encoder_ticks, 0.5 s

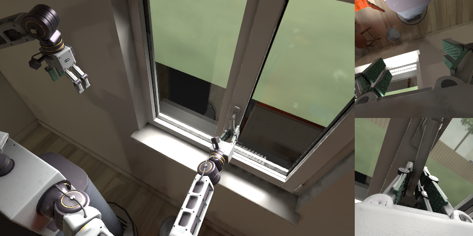R joints 65 103 -68 108 -24 -9 -75, 631 -614 1343, 100 -3 -1, -3 -97 22, 16. L joints 159 9 -106 74 -24 107 -115, 347 -57 1587, 0 0 -100, 0 100 0, 112. Torso joints 470. Camera 18 -690 2152, 54 31 -78, 51 -86 0
2784,3219,1273,3272,1775,1951,1200,16,3855,2153,837,2885,1775,3270,737,112,470

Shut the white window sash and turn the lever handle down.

2791,3205,1270,3313,1868,1923,1292,0,3855,2159,836,2889,1774,3270,735,112,470
